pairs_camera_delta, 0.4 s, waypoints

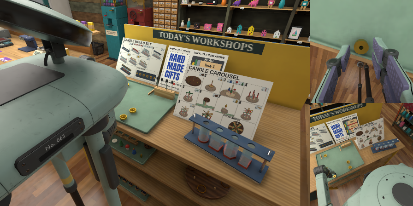R -352 -9 1079, 2 83 56, 98 11 -19, 38. Base. Camera 652, -2 -83 -56

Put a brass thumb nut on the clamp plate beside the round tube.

position x=+0 y=+26 z=+18 rotation rx=+0.1 ry=+0.0 rz=+0.1
